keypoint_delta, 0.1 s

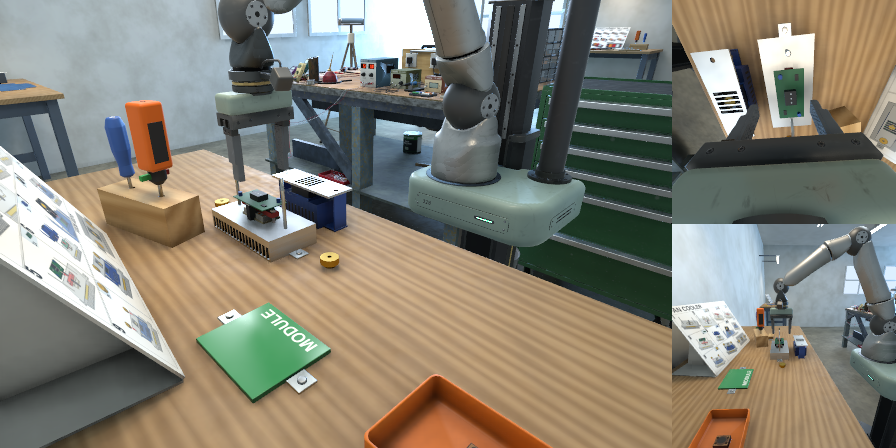R -126 202 657, 0 100 0, -74 0 -67, 74. Base. Camera 321, -1 42 91, 100 2 0

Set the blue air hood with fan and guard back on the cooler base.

R525504522504500503497500497 B500500500
